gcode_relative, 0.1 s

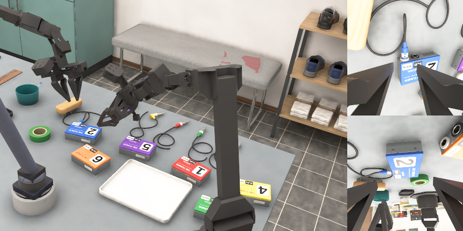R 296 4 88, -17 69 -70, -97 -22 2, 66. L 324 143 92, -10 -38 -92, 16 -92 37, 28. Camera -539 -584 748, 77 34 -53, 45 -89 9

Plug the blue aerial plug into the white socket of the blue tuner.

T1 G91 G1 X0.4 Y-2.3 Z3.6 A0.0 B-0.2 C0.1 S66.0
T2 G91 G1 X0.6 Y2.3 Z3.3 A0.3 B-0.6 C0.1 S27.0
